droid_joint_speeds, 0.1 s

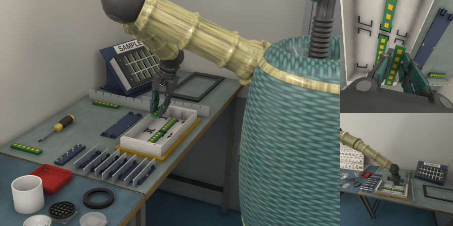R joints 119 -17 -58 130 98 -54 -9, 525 -522 83, 22 -11 -97, 95 -21 24, 23. Torso joints 594. Base. Camera 185 1008 790, 17 -89 -42, -98 -20 2

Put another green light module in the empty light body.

[0.11, 0.24, 0.30, -0.04, 0.21, 0.25, -0.32, 0.86, -0.002, 0.000, 0.000, 0.00]
